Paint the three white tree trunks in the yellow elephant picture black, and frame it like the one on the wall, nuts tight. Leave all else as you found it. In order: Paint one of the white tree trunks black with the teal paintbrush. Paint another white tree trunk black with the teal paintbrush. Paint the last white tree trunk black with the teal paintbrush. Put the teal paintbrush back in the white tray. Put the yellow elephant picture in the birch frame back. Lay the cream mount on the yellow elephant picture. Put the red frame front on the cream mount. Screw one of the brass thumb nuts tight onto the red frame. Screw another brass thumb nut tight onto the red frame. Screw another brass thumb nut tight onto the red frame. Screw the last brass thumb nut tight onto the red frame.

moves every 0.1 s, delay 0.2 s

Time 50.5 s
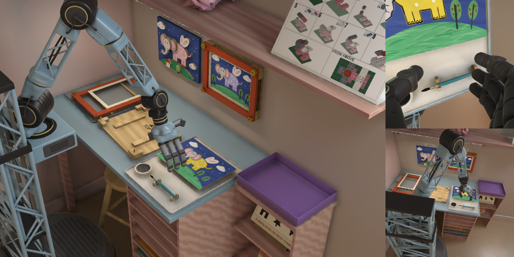C536 R486846675524595480547471417082t500443676i530549678m500549678r470549678e409683679

R504497514495475505500t500502500i500499500m500499500r500499500e500501493
R504498514496475505500t500504500i500499500m500499500r500499500e501502492
R503498513496475505500t500500501i500503500m500503500r500503500e502502491
R504499514495475505500r500502500e504503491
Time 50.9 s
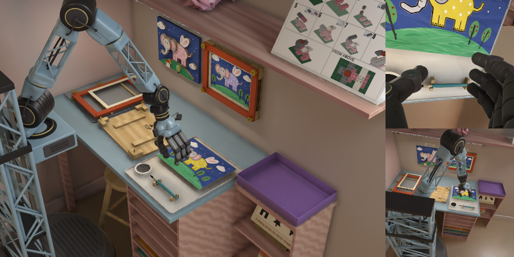C536 R488845681525595482576469443072t500450676i530545678m500545678r470545678e409683676

R505500514495476506500
R504500514495476506500
R504500514495475506500t500500499
R504501515495475506500
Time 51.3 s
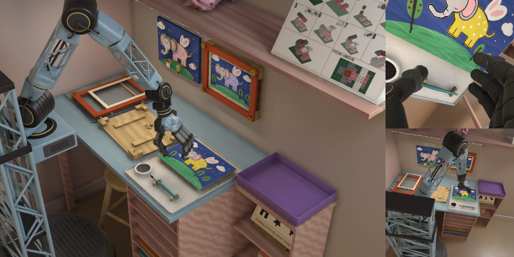C536 R489844687523596484594473478074t500450676i530547678m500547678r470547678e411684673

R504502514496476507500
R504502514496475507500e510509488
R504501514495475506500e510509488
R504501514496475506500e510509490
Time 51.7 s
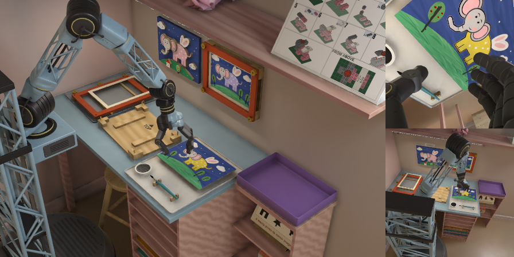C536 R491845693520597485597482516074t500450676i530547678m500547678r470547678e414686670

R504500514496475506500e509508491
R504499513496475506500
R505498514497475506500
R504498514497476507500
